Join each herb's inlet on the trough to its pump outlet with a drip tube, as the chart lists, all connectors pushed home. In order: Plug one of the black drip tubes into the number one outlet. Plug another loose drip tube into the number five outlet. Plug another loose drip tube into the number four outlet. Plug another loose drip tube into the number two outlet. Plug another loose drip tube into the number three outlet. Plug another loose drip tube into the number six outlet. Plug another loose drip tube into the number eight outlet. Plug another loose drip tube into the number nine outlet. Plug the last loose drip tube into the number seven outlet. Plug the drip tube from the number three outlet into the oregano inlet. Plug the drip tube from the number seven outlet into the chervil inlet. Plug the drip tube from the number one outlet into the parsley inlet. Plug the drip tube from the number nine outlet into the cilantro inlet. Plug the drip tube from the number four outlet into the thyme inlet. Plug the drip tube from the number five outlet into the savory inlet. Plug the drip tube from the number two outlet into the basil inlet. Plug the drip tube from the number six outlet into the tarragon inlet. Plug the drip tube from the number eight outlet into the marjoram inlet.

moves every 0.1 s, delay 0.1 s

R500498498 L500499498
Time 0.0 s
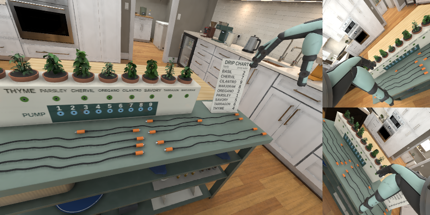C534 R566515324500600500447500585081t513490603i518589604m503590605e620526279 L473494298500600500553500415080t513510603i518411604m503410605e439487232 E467519

R500496498 L500496497
R500490497e500493500 L501490496e504489494
R501484496501500500500e502486498 L501484496501500500500e506479489
R502478495e503480496 L501477494e506474489
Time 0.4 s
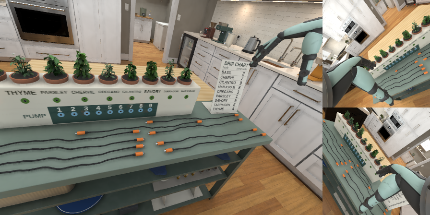C533 R565515325500600500447500585081t513490603i518589604m503590605e619526280 L472494299500600500553500415080t513510603i518411604m503410605e440486230 E467519

R501474495e501477499 L501474495501500500500e508475492
R499472497e499475500 L500473498e510475494
R499474499500500500500e500476499 L499476499e509477495
R499479500e502478497 L499480499e505480496
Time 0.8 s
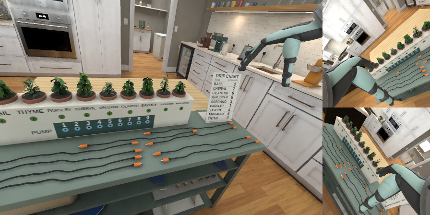C531 R561517331500600501446499584081t513490603i518589604m503590605e615530287 L468495304499600501554501416080t513510603i518411604m503410605e439488232 E467519

R499480499e503478496 L499481499e505481497
R499480498e503478496 L499481499e505481498
R499479498e502478496 L500480498e505481498
R499477498e502477496 L500478498e506481498
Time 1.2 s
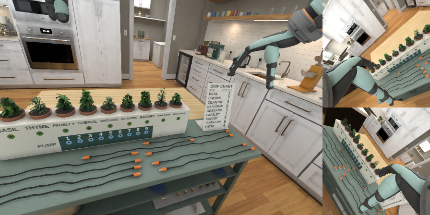C528 R557520337500600500446499584081t513490603i518589604m503590605e612531292 L464498309499600501554501416080t513510603i518411604m503410605e438490235 E467519

R500479498e503477495 L499480499e505481499
R499479499e502476495 L498479499e505481499
R499478499e502476496 L498479499e506481499
R499480499e502477496 L499481499e505482499
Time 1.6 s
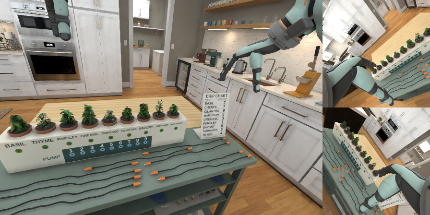C526 R553522343500600500445499584081t513490603i518589604m503590605e609530296 L460500315500600501554501416080t513510603i518411604m503410605e437492239 E467519

R499480499e502478496 L499481499e505483500
R499480499e501478497 L499481499e505483500
R499480499e501478497 L499481499500500500500e505483500
R499481499e502477496 L499482499e505483501
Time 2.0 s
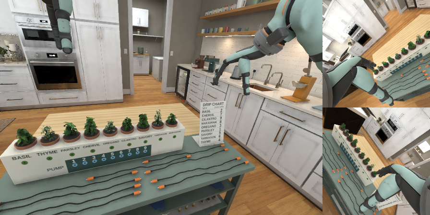C524 R549524348500600500445499584081t513490603i518589604m503590605e607531299 L457503320500600501555501416080t513510603i518411604m503410605e436494243 E467519

R499484499500500500500e503479495 L498485500e502485501
R499490500e502485497 L498491500500500500500e500489502
R498495499500500500500 Le500496503
R499499499
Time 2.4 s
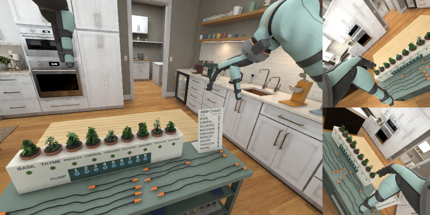C523 R547528352500600500445500583081t513490603i518589604m503590605e605532301 L454507324499600500555500416080t513510603i518411604m503410605e433497246 E467519

hold
hold
L500497497
hold
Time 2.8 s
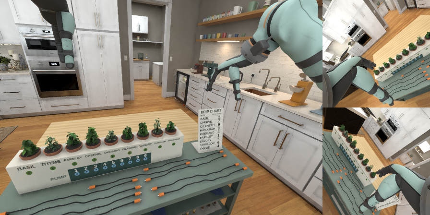C523 R547528352500600500445500584081t513490603i518589604m503590605e606531300 L454506323499600500555500416080t513510603i518411604m503410605e434497245 E467519

Li499500500m500507500
Li497500500m500525495
Li496500500m501545478
Li496500500m502544461
